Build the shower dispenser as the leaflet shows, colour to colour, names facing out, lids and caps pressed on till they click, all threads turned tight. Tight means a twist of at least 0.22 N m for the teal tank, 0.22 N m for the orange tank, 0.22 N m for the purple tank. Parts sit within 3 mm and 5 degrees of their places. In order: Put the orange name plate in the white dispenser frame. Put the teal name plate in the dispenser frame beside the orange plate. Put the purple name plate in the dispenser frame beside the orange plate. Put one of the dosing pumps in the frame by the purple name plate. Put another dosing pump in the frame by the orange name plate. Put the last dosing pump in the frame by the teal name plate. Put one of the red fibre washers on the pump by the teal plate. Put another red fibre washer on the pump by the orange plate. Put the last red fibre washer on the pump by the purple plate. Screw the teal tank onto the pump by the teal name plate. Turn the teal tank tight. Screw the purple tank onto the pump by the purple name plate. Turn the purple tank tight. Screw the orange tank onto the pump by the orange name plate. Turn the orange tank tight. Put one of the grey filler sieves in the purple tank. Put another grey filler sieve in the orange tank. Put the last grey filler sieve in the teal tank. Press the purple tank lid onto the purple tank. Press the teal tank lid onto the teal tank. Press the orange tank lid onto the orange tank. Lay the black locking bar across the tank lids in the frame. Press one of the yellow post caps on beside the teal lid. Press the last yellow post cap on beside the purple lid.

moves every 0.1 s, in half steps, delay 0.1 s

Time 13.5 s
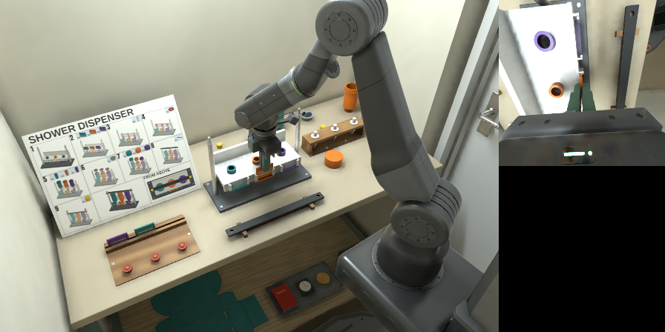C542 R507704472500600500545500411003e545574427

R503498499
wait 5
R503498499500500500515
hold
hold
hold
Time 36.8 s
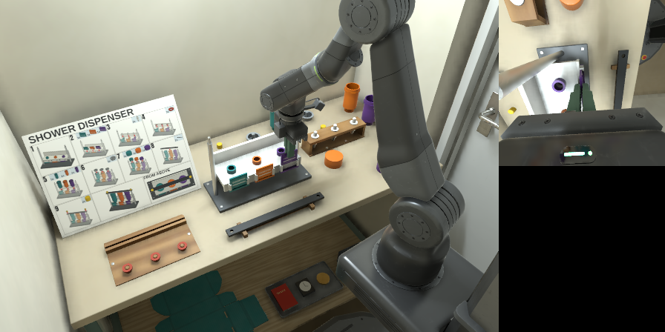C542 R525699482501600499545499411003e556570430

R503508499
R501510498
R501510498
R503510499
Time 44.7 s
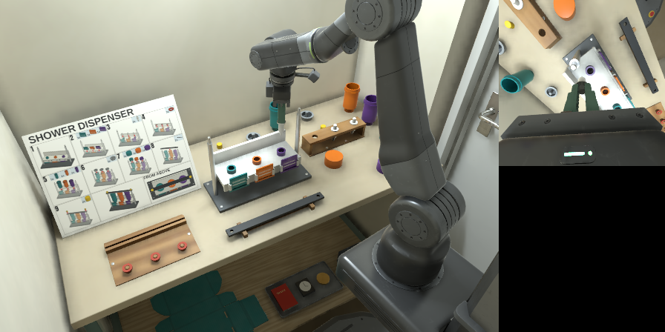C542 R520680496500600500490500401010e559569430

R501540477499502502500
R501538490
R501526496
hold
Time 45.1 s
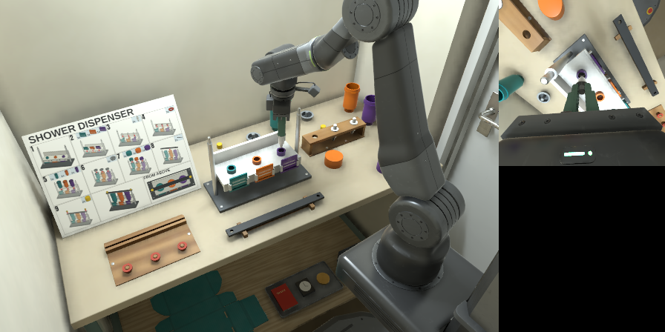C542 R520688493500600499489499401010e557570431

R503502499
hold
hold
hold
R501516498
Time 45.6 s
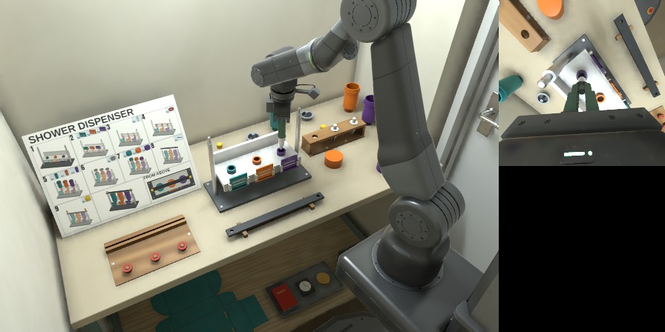C542 R520688493500600500489499401010e557570432

R501534496
R503548497
R503552499
R501542498
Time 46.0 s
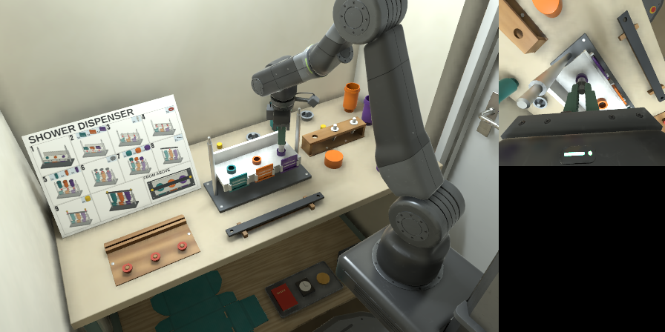C542 R520698492500600499489499401010e553574436

R501526498
R503510499
R503502499
hold
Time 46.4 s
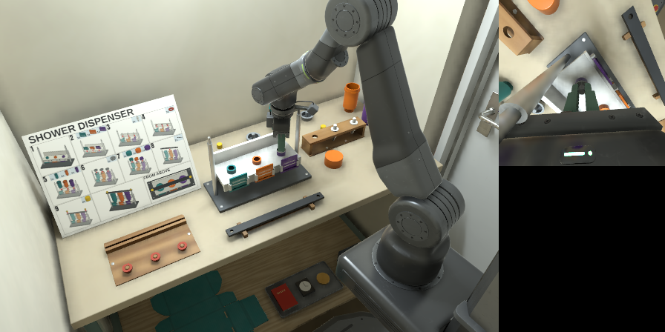C542 R520701492500600500489499401010e551575437

hold
R501500498500500500513
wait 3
R503498499
hold
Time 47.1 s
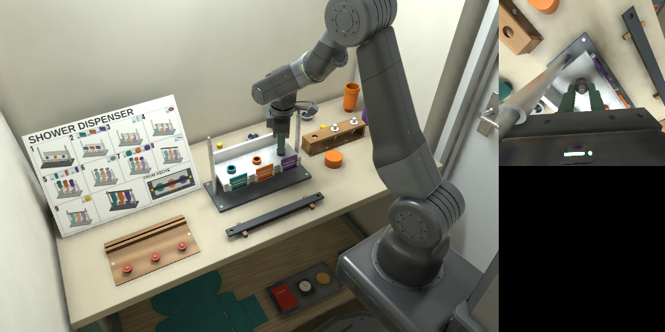C542 R520701492500600499489499401023e551575437

hold
hold
R501476498
R502452501500500500503
R503434510
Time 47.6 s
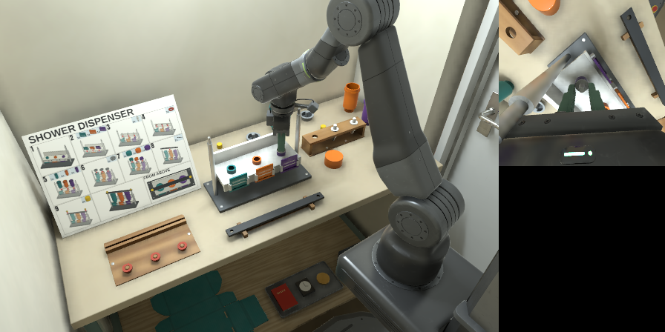C542 R520696493500600499489499401023e553573435

R507430522
R513434543
R522442558
R527450564
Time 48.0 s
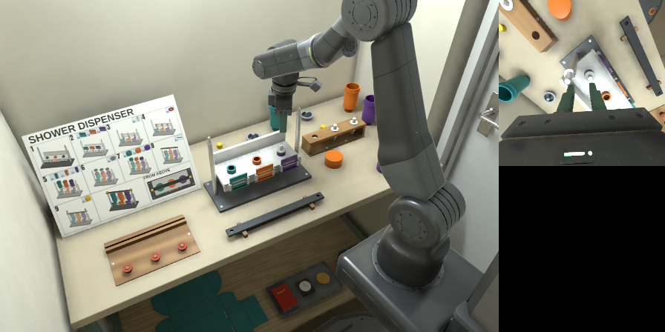C542 R523683501500600499489499401026e559571434

R530462561
R538490562
R549516566
R569534570
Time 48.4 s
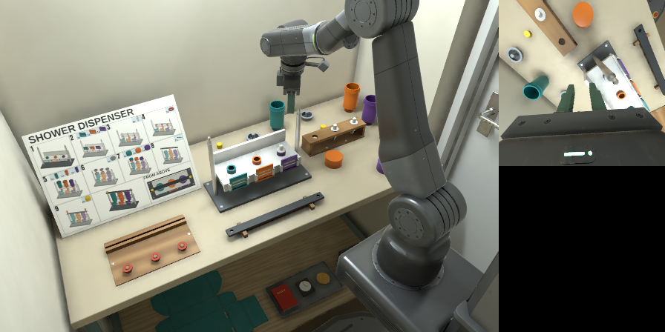C542 R529679513500600499489499401026e560572439

R586542570
R599542557
R604540542503500499500
R603542525
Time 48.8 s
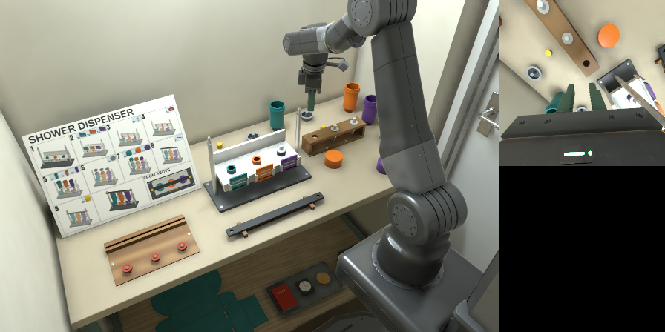C542 R548688527500600499489499401026e564578451

R593544513
R570548505
R549548500
R526538498
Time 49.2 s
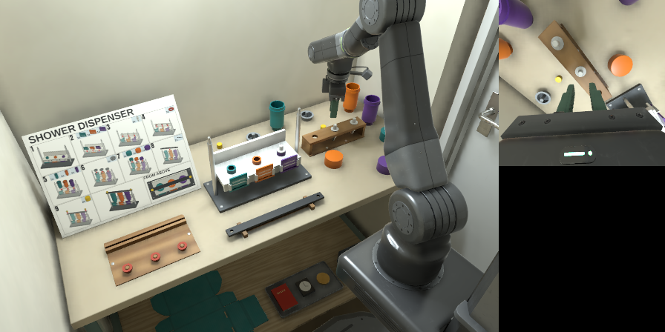C542 R567700531500600500489500401026e572581460

R510526497
R501512498
hold
hold
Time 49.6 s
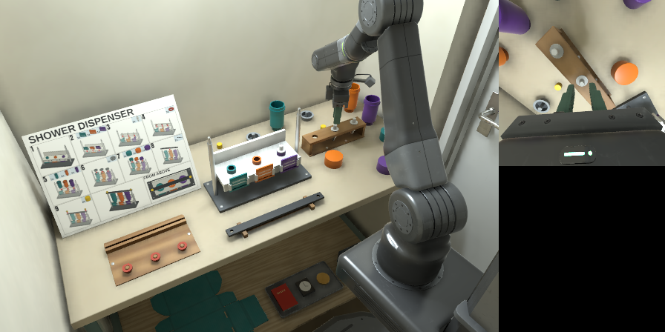C542 R568703531500600500489500401026e572583462

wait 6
R499498497
hold
hold
hold
R499518497
R499538497
R499540497
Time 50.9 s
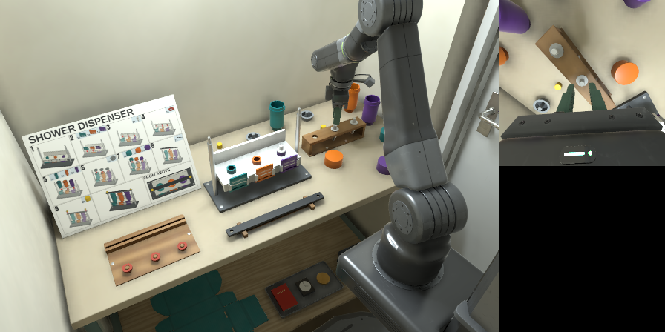C542 R568705531500600500489500401026e571583462

R501528496
R501514496
hold
hold
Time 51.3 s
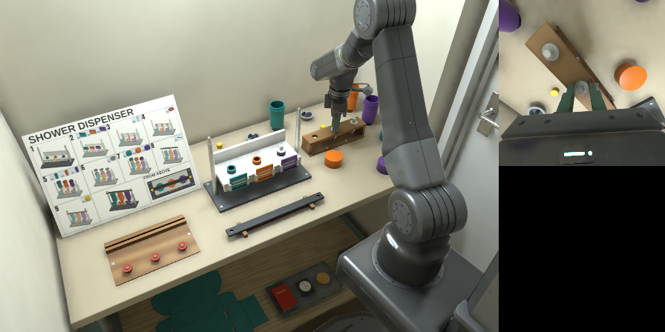C542 R568711530500600500489500401026e570587466

R501498498500500500473
hold
hold
hold
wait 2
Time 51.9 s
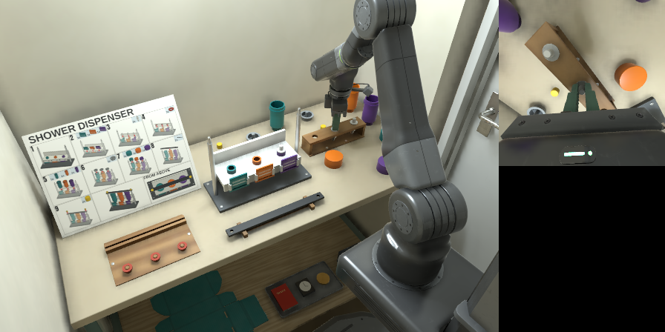C542 R568711530500600500489500401011e570587466

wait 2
R499476497
R499452497
R499430497
R499424497
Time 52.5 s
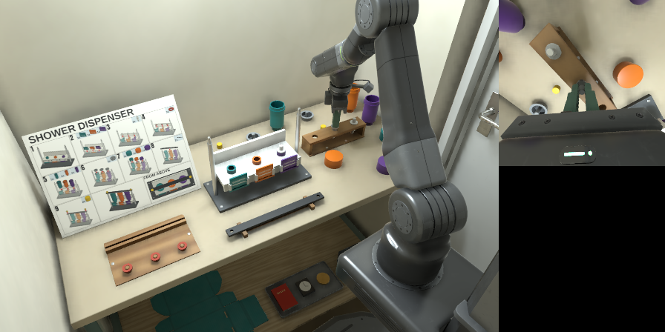C542 R568707530500600500489500401010e571584463

R488428498
R474440495
R452452492
R431460487
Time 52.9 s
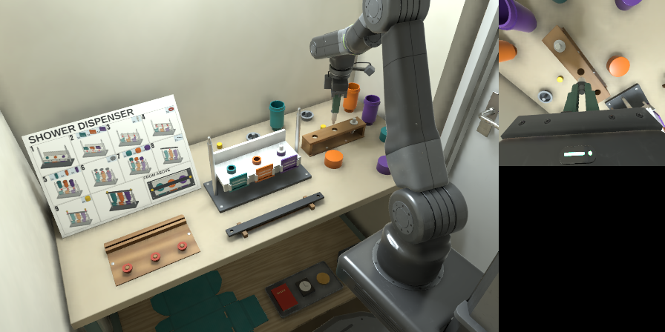C542 R564691530500600500489500401010e571578454

R408466479
R392472469500502500500
R389474460
R392474450499502502500
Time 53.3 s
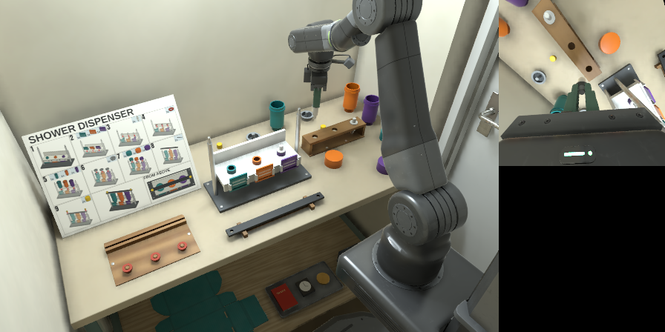C542 R543684525501600500488500401010e563576448

R398476440
R401480430
R409486420500502500500
R416492412
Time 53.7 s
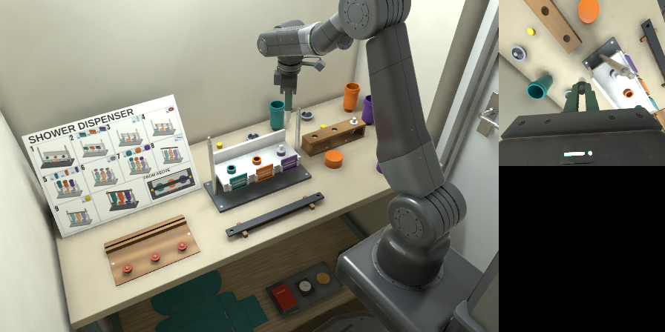C542 R521679512500600500487500401010e556574439

R426496407499502502500
R437500406
R452502418
R464508433
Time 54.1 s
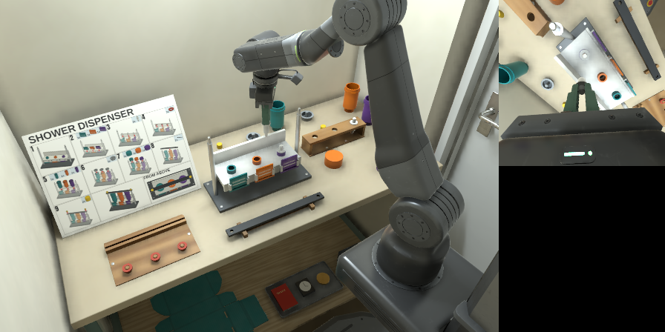C542 R506679492500600500486500401010e553571428

R478526452
R488540468500502500500
R494538485
R500526494
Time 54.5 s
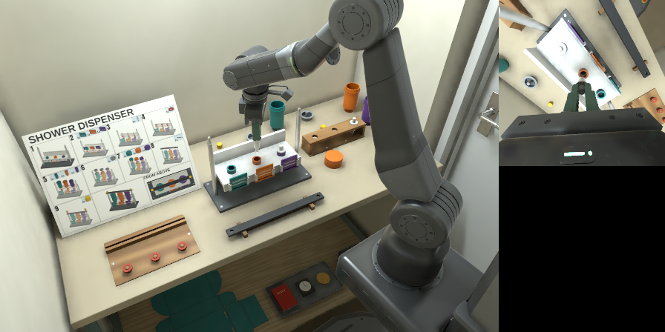C542 R501684483500600500485500401010e550571427

R503512499
hold
hold
hold
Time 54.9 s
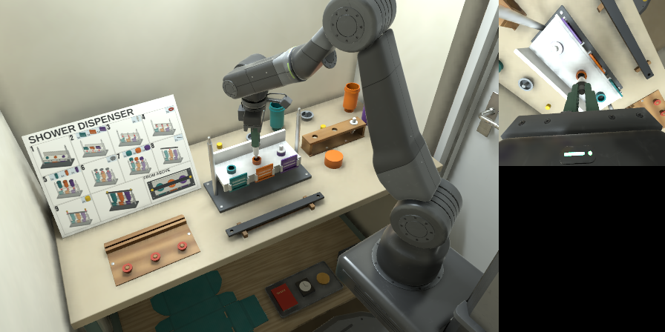C542 R501688483500600500485500401010e548572427

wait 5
R504498499
hold
R504498499
hold
hold
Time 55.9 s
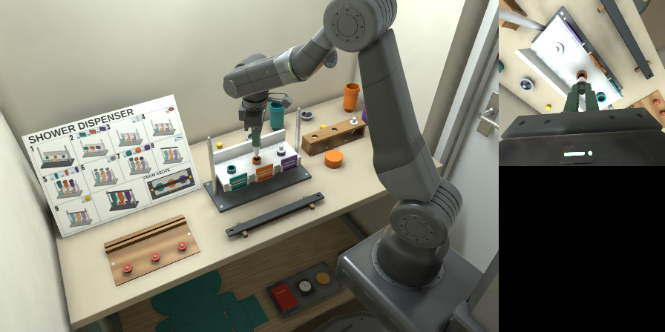C542 R501688483500600500485500401010e549572427

R503516499
R503536499
R503550499
R503554499
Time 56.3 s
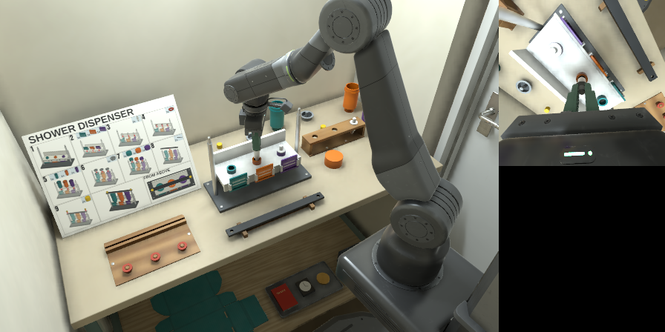C542 R501693483500600500485500401010e547574429

R503542499
R503526499
R503510497
hold
